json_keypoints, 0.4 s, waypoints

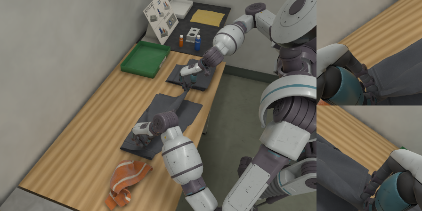R 540 -210 132, 1 0 -100, 100 -1 1, 0, tips 20 51 152, 32 64 155, 4 63 153. L 630 215 88, 1 -1 -100, -100 1 -1, 0, tips 23 -49 152, 33 -68 155, 7 -64 153. Base. Camera 275 949 1136, 25 -67 -70, -94 -35 0
{"right": {"points": [538.6, -209.6, 251.9, 529.8, -209.5, 131.8, 549.8, -209.6, 132.0], "thumb": [20.1, 51.2, 151.8], "index": [31.8, 63.6, 154.5], "middle": [4.4, 62.8, 153.2]}, "left": {"points": [629.1, 215.5, 208.1, 619.9, 214.7, 88.0, 639.9, 214.5, 88.2], "thumb": [22.9, -49.2, 152.4], "index": [33.0, -68.3, 155.1], "middle": [6.5, -64.3, 153.4]}, "base": [0.0, 0.0, 0.000]}

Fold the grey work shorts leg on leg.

{"right": {"points": [532.4, -210.1, 246.8, 523.3, -210.0, 126.7, 543.3, -210.1, 126.9], "thumb": [25.0, 81.5, 137.6], "index": [28.2, 41.5, 143.8], "middle": [6.3, 53.2, 148.2]}, "left": {"points": [626.3, 215.4, 205.5, 616.9, 214.6, 85.5, 636.9, 214.4, 85.6], "thumb": [26.1, -80.8, 138.0], "index": [28.5, -44.1, 144.0], "middle": [6.2, -55.4, 149.1]}, "base": [0.1, 0.0, 0.000]}
